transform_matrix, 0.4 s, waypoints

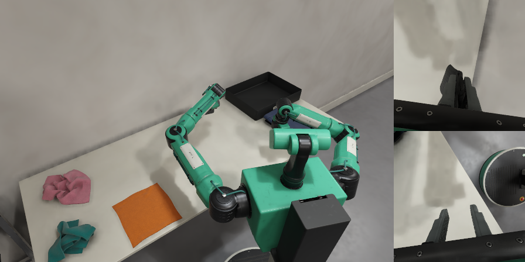R 497 -175 1019, 0 0 -100, -100 1 0, 38. L 828 153 1056, 54 19 -82, 78 26 58, 13. Base. Camera -517 437 2039, 75 -12 -65, -19 -98 -3
right matrix: -0.009 -1.000 -0.005 0.497 -1.000 0.009 0.001 -0.175 -0.001 0.005 -1.000 1.019; gripper: 0.038
left matrix: -0.319 0.776 0.545 0.828 0.948 0.259 0.186 0.153 0.003 0.576 -0.818 1.056; gripper: 0.013
base: 0.000 0.000 0.000

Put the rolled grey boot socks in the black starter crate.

right matrix: -0.009 -1.000 -0.005 0.497 -1.000 0.009 0.001 -0.174 -0.001 0.005 -1.000 1.019
left matrix: -0.321 0.774 0.545 0.828 0.947 0.262 0.186 0.154 0.002 0.576 -0.817 1.056; gripper: 0.010
base: 0.009 -0.015 0.001
